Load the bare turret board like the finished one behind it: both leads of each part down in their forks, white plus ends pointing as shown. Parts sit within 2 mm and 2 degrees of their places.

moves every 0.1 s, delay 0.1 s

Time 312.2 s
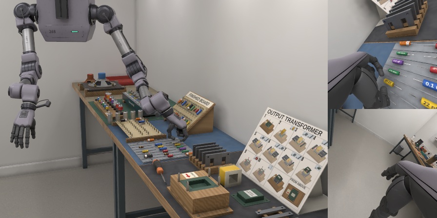C515 R351653668499600500498500400096t515488623i526605624m505606625r484606622l460602603e326593770 L519671720497600501403496524013t515473608i523434610m505456574r489460566l473463559e461595795

L499511499
L500508500
L500506500
hold
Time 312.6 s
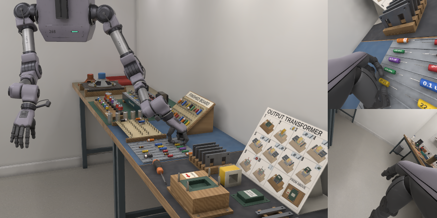C515 R351653668499600500498500400096t515488623i526605624m505606625r484606622l460602603e326593770 L519675719497600502403496524013t515473608i523434610m505456574r489460566l473463559e459595791

hold
hold
L500501500
Lt500497500i500501500
Lt500494500i499505500
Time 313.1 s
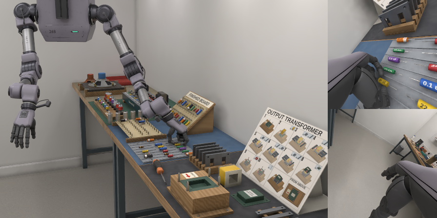C515 R352653668499600500498500400096t515488623i526605624m505606625r484606622l460602603e326593770 L519676719497600501403497524013t515473608i523434609m505456574r489460566l473463559e459595790

hold
Lt500497500
Lt500499500i499504501
Lt500499500i499504501
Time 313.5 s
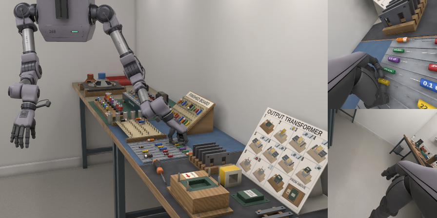C515 R352653668499600500498500400096t515488623i526605624m505606625r484606622l460602603e326593770 L519676719497600501403497524005t515468608i522439609m505456574r489460566l473463559e459595790

Lt500498500i499504500
Lt500497500i499505500
Lt500496500i499505500
Lt500499499i500501499
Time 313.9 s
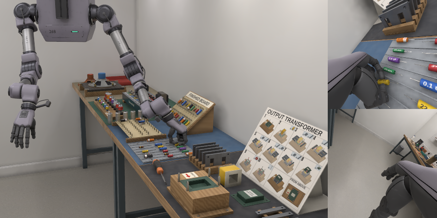C515 R352653668499600500498500400096t515488623i526605624m505606625r484606622l460602603e326593770 L519676719497600501403497524002t515467609i522443610m505456574r489460566l473463559e459595790

Lt501497498i500502498m500500498r500500499l500500499
Lt502495496i500504496m500500497r500500497l500500497
L500499500t501495497m500500497
L500497500t501494498i500506497m500500497r500500497
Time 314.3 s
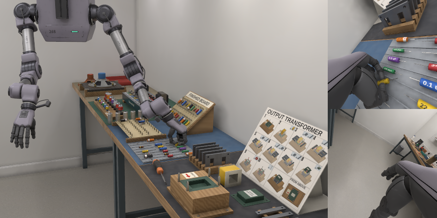C515 R352653668499600500498500400096t515488623i526605624m505606625r484606622l460602603e326593770 L519676719497600501403497524000t516465608i522444609m505456572r489460565l473463558e459595790

L500493500m500500497r500500497l500500498
L500489500m500500497l500500498
L500484500i499507497m500500497r500500497l500500498
L500480502500501500500m500500497r500499497l500499498
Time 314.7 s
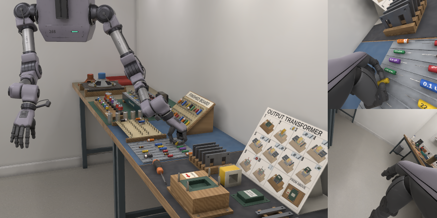C515 R352653668499600500498500400096t515488623i526605624m505606625r484606622l460602603e326593770 L519674719497600501403497524000t516465608i522444609m505456568r489460561l473463555e460595792

L497478506500502500500
L491482514501505501500m500500497r500499498l500499498
L484488523502507502500
L479494531503510502500
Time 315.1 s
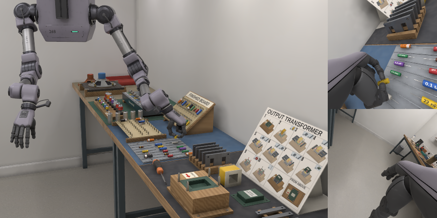C515 R352653668499600500498500400096t515488623i526605624m505606625r484606622l460602603e326593769 L517666721497600502404497527000t516465608i522445610m505456565r488459558l473462553e464595801

L477498534503512502500m500499499r500499499l500499499
L475500538503513503500
L473501541503514503500
L472501543503514504500
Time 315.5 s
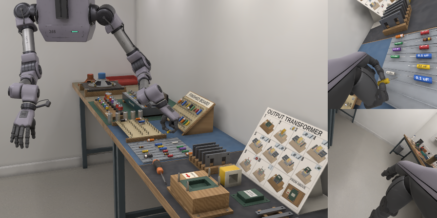C515 R352653668499600500498500400096t515488623i526605624m505606625r484606622l460602603e326593769 L508664735495600506409493542000t516465608i522445610m505455563r488458556l472461551e469592820

L471501544503515504500
L471500544503515504500
L471500543503514504500
L471500543503514505500
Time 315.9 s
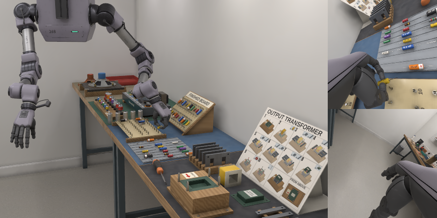C515 R352653668499600500498500400096t515488623i526605624m505606625r484606622l460602603e326593769 L495664753493599512420487559000t516465608i522445610m505455563r488458556l472461551e473584839

L472501542503514505500
L475501539502513505500
L476501535502512504500
L481502528502510503500
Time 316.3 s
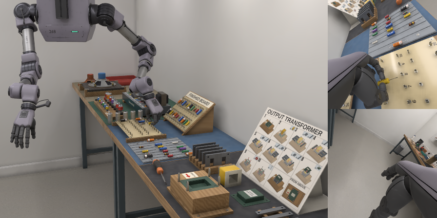C515 R352653668499600500498500400096t515488623i526605624m505606625r484606622l460602603e326593769 L483664770490598517434480573000t516465608i522445610m505455563r488458556l472461551e475574853

L485504522501507503500
L490506516501505503500
L493506511501504502500
hold
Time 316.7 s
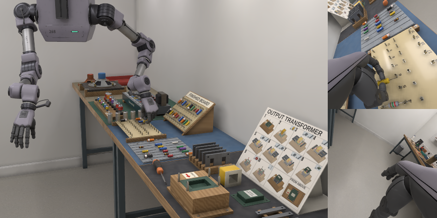C515 R352653668499600500498500400096t515488623i526605624m505606625r484606622l460602603e326593769 L477665780488597520444477579000t516465608i522445610m505455563r488458556l472461551e473570860

L499501501
hold
hold
L499503504500498500500
L498506507500497499500
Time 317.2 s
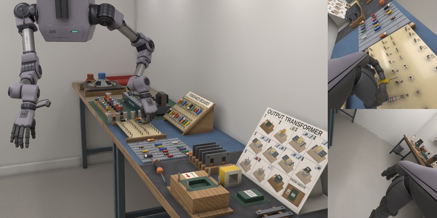C515 R352653668499600500498500400096t515488623i526605624m505606625r484606622l460602603e326593770 L476666781488597521446476580000t516465608i522445610m505455563r488458556l472461551e472570861

L498506507
L499504502500499500500t500495498i500507495r500499499l500499499
L501504500
L501504499
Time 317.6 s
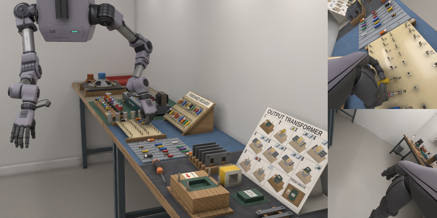C515 R351653668499600500498500400096t515488623i526605624m505606625r484606622l460602603e326593770 L475668784488597521443476579000t516465608i522445610m505455563r488457556l472460551e469571862

L500505500
L500505500
L500505500
L500504500
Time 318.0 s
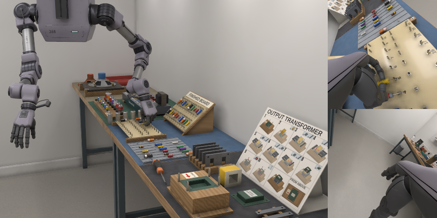C515 R352653668499600500498500400096t515488623i526605624m505606625r484606622l460602603e326593770 L475670783487597521443476579000t515465608i522445609m505455563r488457555l472460550e467573862

hold
hold
Lt501496499i500505497
Lt500499500i500502499
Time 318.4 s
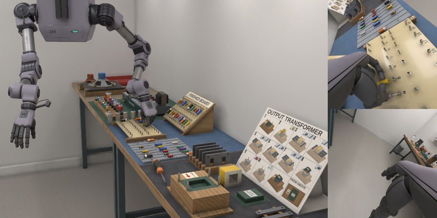C515 R352653668499600500498500400096t515488623i526605624m505606625r484606622l460602603e326593770 L475671783487597521443476579000t515465608i522445609m505455563r488457555l472460550e466574862

Lt500501500i500499500
hold
Lt500501500i500499500
Lt500501500i500498500
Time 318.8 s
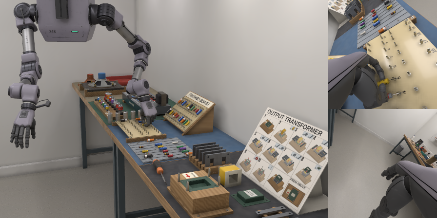C515 R352653668499600500498500400096t515488623i526605624m505606625r484606622l460602603e326593770 L475671783487597521443476579001t515466608i522445609m505455563r488457555l472460550e466574862

Lt500503500i500496500
Li500495500
hold
Lt500499500i500496501
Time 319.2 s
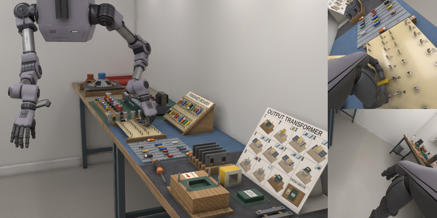C515 R352653668499600500498500400096t515488623i526605624m505606625r484606622l460602603e326593770 L475671784488597521443476579004t515469608i522443608m505455563r488457555l472460550e466574862

L500500500t500499500
L500496500i500497502
L500492499
L500485498m500501503r500501503l500501502
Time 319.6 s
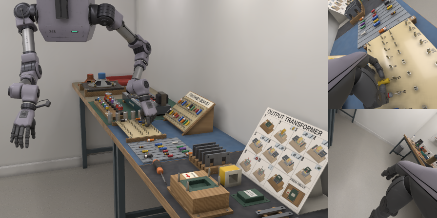C515 R351653668499600500498500400096t515488623i526605624m505606625r484606622l460602603e326593770 L475670784488597521443476579006t515468608i522439610m505455563r488457555l472460550e467573862

L500481496500499500500m500500506r500501505l500501504
L501484485500497499500t501500500m500500506r500501505l500501504
L501491472499495498500m500500506r500501505l500501505
L500497459498493497500m500501505r500501505l500501504
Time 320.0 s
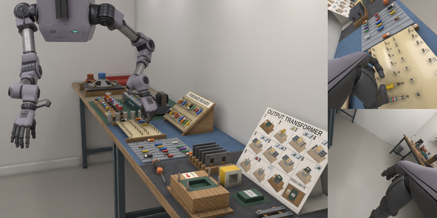C515 R352653668499600500498500400096t515488623i526605624m505606625r484606622l460602603e326593769 L476664780488597520441477577006t515468608i522438610m505456569r488458560l473461554e472569861

L501499454497491496500m500501504r500501504l500501504
L502500449497490496500r500501503
L502500446497490496500l500501502
L502500446497490496500
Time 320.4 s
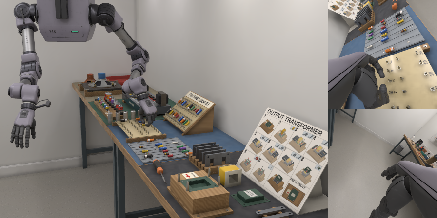C515 R352653668499600500498500400096t515488623i526605624m505606625r484606622l460602603e326593770 L477663763490598516432482571005t516468608i522438610m505457574r489459565l473462559e464584851

L502500446496490496500
L501500446496490496500
L501500445496490496500
L502499446496490496500
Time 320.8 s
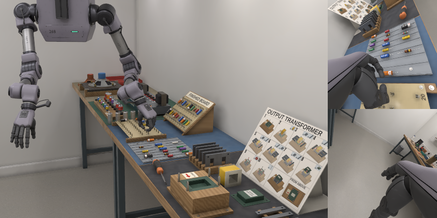C515 R352653668499600500498500400096t515488623i526605624m505606625r484606622l460602603e326593770 L478664737494599509420489559005t516468608i522438610m505457574r489460566l473463560e453598831

L503499447496490496500
L502500448497490497500
L501501450497490497500
L501502456496492497500
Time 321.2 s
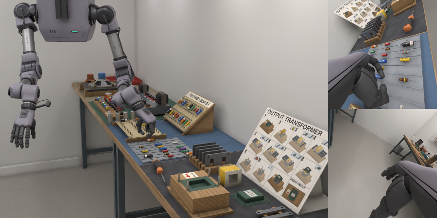C515 R352653668499600500498500400096t515488623i526605624m505606625r484606622l460602603e326593770 L479664715497600504412495547005t516468608i522438610m505457574r489460566l473463560e444604808

L502504466497494498500
L501507477498495499500
L501507485498497499500
L500505493499498499500
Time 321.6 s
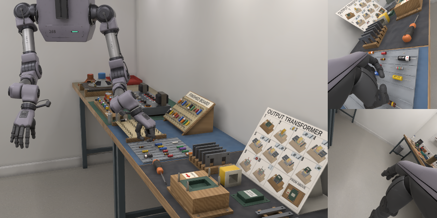C515 R352653668499600500498500400096t515488623i526605624m505606625r484606622l460602603e326593770 L480665702499600500408499540005t516468608i522438610m505457574r489460566l473463560e439603791

hold
hold
hold
hold
L500502497t500502500i500499499
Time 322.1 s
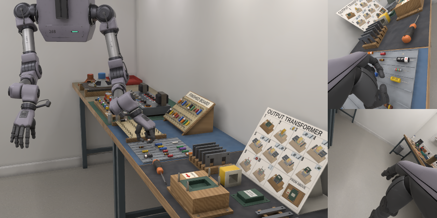C515 R352653668499600500498500400096t515488623i526605624m505606625r484606622l460602603e326593770 L480666700500600500408500539005t516468608i522438610m505457574r489460566l473463560e438603789

L500505494500501500500i500498499
L500509490i500498500
L500511488t500501500
L500512488
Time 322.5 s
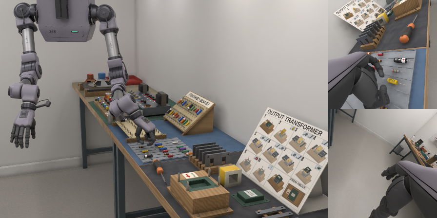C515 R352653668499600500498500400096t515488623i526605624m505606625r484606622l460602603e326593770 L480669698500600500408500539008t516470608i522437609m505457574r489460566l473463560e438602786

L500512491
L500512496
L500511499
L500509501
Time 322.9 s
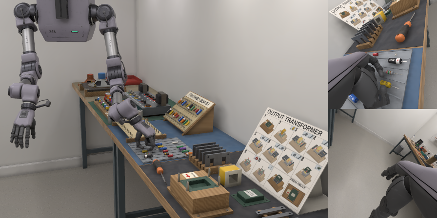C515 R352653668499600500498500400096t515488623i526605624m505606625r484606622l460602603e326593770 L480674695500600500408500539009t516470608i522436610m505457574r489460566l473463560e436600780

L500506500
hold
L500501499
hold
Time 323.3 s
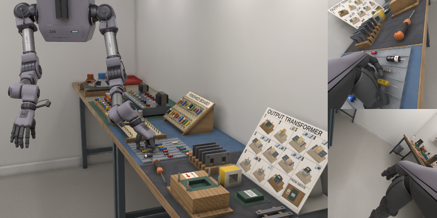C515 R352653668499600500498500400096t515488623i526605624m505606625r484606622l460602603e326593770 L480676695500600500408500539009t516470608i522436610m505457574r489460566l473463560e436599778

L500500500500501500500
hold
L500501501500500500500
hold
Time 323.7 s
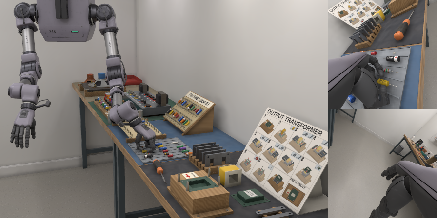C515 R352653668499600500498500400096t515488623i526605624m505606625r484606622l460602603e326593769 L480676694500600500408500540008t516470608i522437610m505457574r489460566l473463560e436599779

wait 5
L500501501
hold
hold
Lt500496500i500503500
Lt500495500i500505500
Lt500495500
Li500504500
